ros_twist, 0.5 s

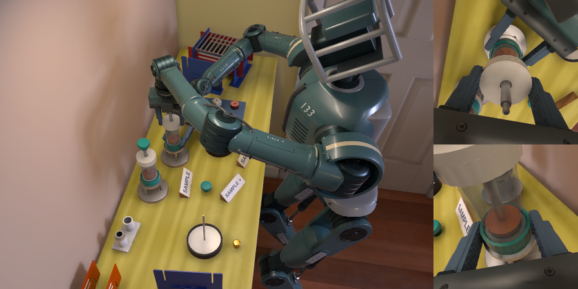R 499 -90 80, 40 82 -41, 90 -44 0, 57. L 500 -85 174, 0 0 -100, -100 2 0, 57. Base. Camera 343 827 1075, 1 -67 -74, -100 -1 0

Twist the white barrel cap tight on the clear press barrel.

right_twist: {linear: {x: 0.000, y: 0.000, z: 0.000}, angular: {x: 0.00, y: 0.00, z: 0.00}}
right_gripper: {position: 0.051}
left_twist: {linear: {x: 0.000, y: 0.001, z: -0.001}, angular: {x: 0.00, y: 0.00, z: -2.04}}
left_gripper: {position: 0.051}
cmd_vel: {linear: {x: 0.000, y: 0.000}, angular: {z: 0.000}}
